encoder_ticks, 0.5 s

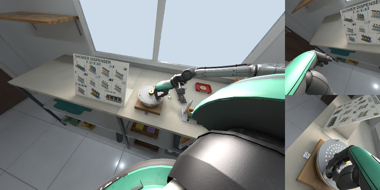R joints 50 103 -73 123 101 -30 -27, 359 -350 112, 1 -1 -100, 79 61 0, 0, tips 5 51 117, 25 58 126, 7 57 125, -10 43 56, -22 42 50. L joints 89 66 -53 132 79 -100 60, 382 197 390, 0 0 -100, -100 0 0, 96, tips 15 12 123, 21 -106 124, 4 -106 125, -13 -107 122, -28 -104 102. Torso joints 356. Base. Head -32 45. Camera 84 -42 554, 58 -37 -73, -53 -85 2
2616,3214,1212,3442,3196,1712,1737,0,5,51,117,25,58,126,7,57,125,-10,43,56,-22,42,50,3065,2799,1448,3554,2948,906,2735,96,15,12,123,21,-106,124,4,-106,125,-13,-107,122,-28,-104,102,356,0,0,2048,1685,2560

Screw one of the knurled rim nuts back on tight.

2693,3226,1115,3590,2539,1600,2686,0,16,54,116,21,44,121,6,45,120,-10,43,56,-21,41,51,3064,2805,1450,3559,2950,909,2735,96,15,12,123,21,-106,124,4,-106,125,-13,-107,122,-28,-104,102,357,0,0,2048,1685,2559
